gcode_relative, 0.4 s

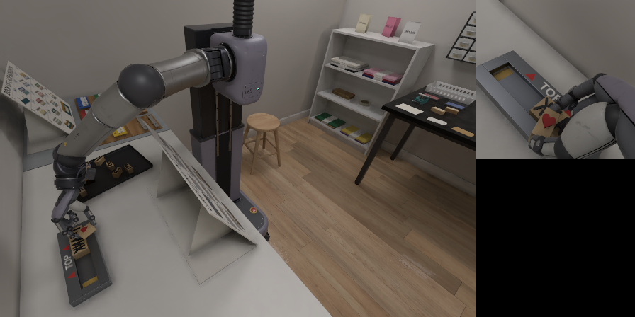R 191 -626 872, 40 27 -88, 28 -95 -16, 19, tips 12 17 104, 12 60 105, 6 37 53, -9 36 47. Base. Camera 705 -529 1416, -60 49 -63, 61 79 4

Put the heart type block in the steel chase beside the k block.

G91 G1 X29.2 Y-19.9 Z-5.7 A-1.0 B-0.1 C-10.3 S4.6
